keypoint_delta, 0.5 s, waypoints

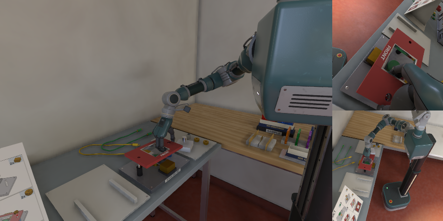R 5 414 744, 21 96 16, -65 26 -71, 47, tips 14 13 124, 24 79 124, 6 71 124, -10 43 56, -22 42 51. Base. Camera 477, 0 31 95, 100 1 0

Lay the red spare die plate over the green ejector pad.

R498504498493502493513497515t507544486i497477496m500492498r500500500l500500500 B500500500
